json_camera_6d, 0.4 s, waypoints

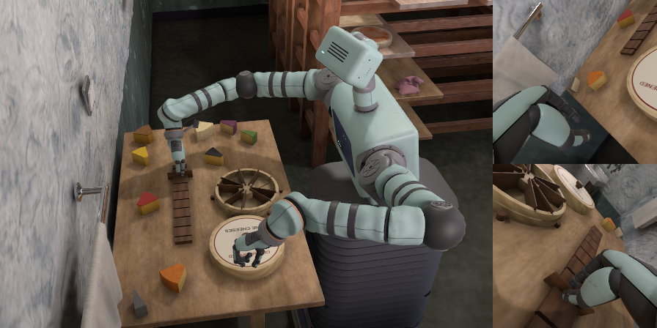R -215 27 1651, 2 78 62, 13 62 -78, 0, tips 13 32 105, 14 46 106, 5 36 62. L 5 233 1156, 2 78 62, 100 0 -4, 6, tips 13 -26 105, 13 -53 105, 5 -37 62. Base. Camera 1098, -2 -78 -62
{"right": {"position": [-0.215, 0.027, 1.651], "rotation": [0.991, -0.098, 0.090, 0.132, 0.615, -0.777], "gripper": 0.000, "thumb": [0.013, 0.032, 0.105], "index": [0.014, 0.046, 0.106], "middle": [0.005, 0.036, 0.062]}, "left": {"position": [0.005, 0.233, 1.156], "rotation": [0.034, -0.623, 0.782, 0.999, 0.005, -0.040], "gripper": 0.006, "thumb": [0.013, -0.026, 0.105], "index": [0.013, -0.053, 0.105], "middle": [0.005, -0.037, 0.062]}, "base": [0.000, 0.000, 0.000]}

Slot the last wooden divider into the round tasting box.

{"right": {"position": [-0.197, 0.006, 1.628], "rotation": [0.987, -0.118, 0.113, 0.162, 0.613, -0.773], "gripper": 0.000, "thumb": [0.014, 0.040, 0.102], "index": [0.015, 0.037, 0.103], "middle": [0.005, 0.036, 0.060]}, "left": {"position": [0.005, 0.233, 1.156], "rotation": [0.034, -0.623, 0.782, 0.999, 0.005, -0.040], "gripper": 0.006, "thumb": [0.013, -0.025, 0.105], "index": [0.013, -0.053, 0.106], "middle": [0.005, -0.037, 0.062]}, "base": [0.000, 0.000, 0.000]}
